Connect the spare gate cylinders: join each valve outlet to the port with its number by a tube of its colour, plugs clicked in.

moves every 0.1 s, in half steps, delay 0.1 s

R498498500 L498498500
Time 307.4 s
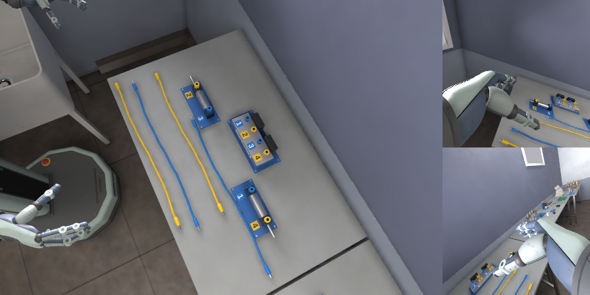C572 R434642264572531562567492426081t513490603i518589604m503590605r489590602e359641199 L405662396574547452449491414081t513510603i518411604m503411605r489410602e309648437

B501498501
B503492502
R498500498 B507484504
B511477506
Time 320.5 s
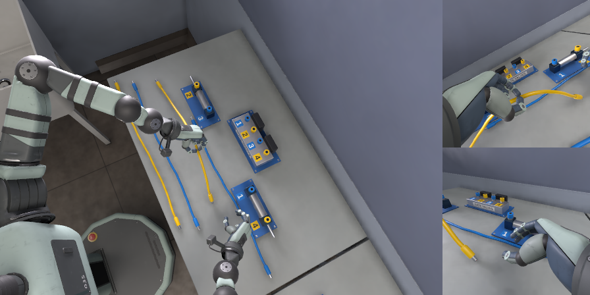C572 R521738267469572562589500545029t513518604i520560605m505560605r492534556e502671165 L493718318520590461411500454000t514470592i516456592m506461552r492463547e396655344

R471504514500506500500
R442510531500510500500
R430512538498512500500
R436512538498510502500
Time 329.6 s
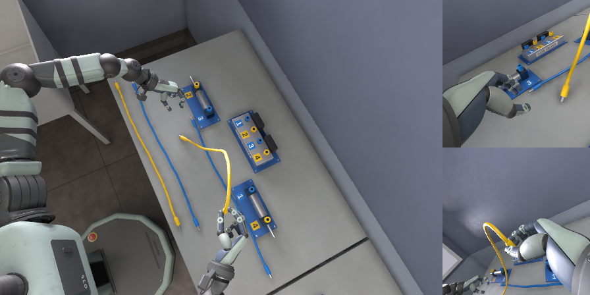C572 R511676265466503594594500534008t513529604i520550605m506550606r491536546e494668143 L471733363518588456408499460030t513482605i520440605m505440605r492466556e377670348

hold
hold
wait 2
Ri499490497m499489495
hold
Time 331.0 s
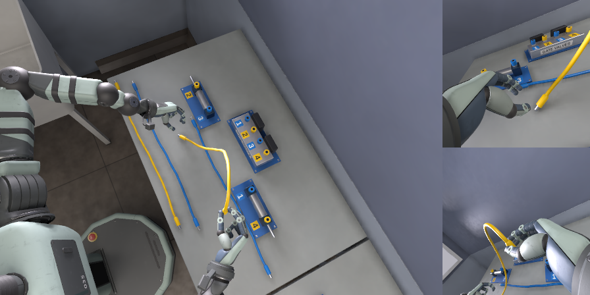C572 R511676265466503594594500534008t513529604i521550606m506549606r491536546e494668143 L473739347534588467431500428030t513482605i520440605m505440605r492466556e372673348

L521528451502476500500e562488506
Re502508500 L526528463
L521522479500498500500
L510510493
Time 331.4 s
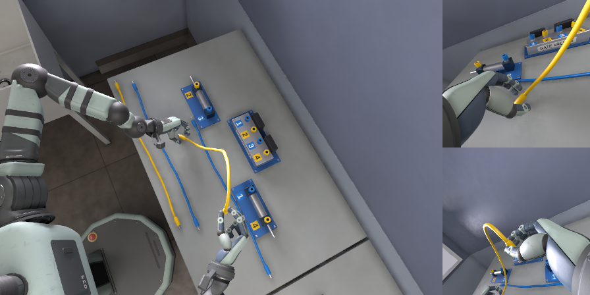C572 R511676265466503594594500534008t513529604i521550606m506549606r491536546e494668143 L478745338538588472442500419030t513482605i520440605m505440605r492466556e384671349

hold
hold
hold
hold
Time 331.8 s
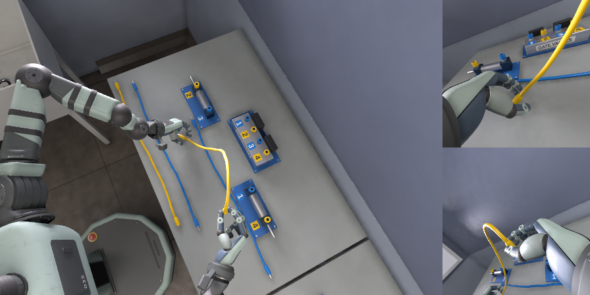C572 R511676265466503594594500534008t513529604i521550606m506549606r491536546e494669143 L479746338538588472442500419030t513482605i520440605m505440605r492466556e386671349

hold
L498498502
hold
hold
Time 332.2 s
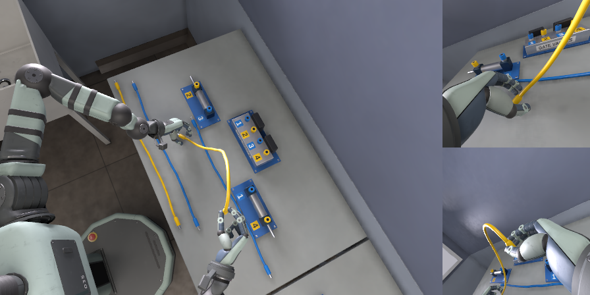C572 R511676265466503594594500534008t513529604i521550606m506549606r491536546e494669143 L479746338538588472442500419030t513482605i520440605m505440605r492466556e386671349

hold
hold
hold
hold
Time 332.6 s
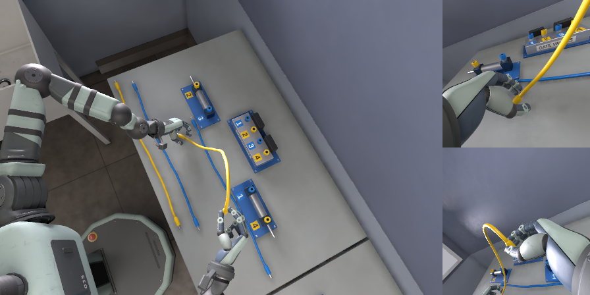C572 R511676265466503594594500534008t513529604i521550606m506549606r491536546e494669143 L479746338538588472442500419030t513482605i520440605m505440605r492466556e386671349

hold
hold
hold
hold
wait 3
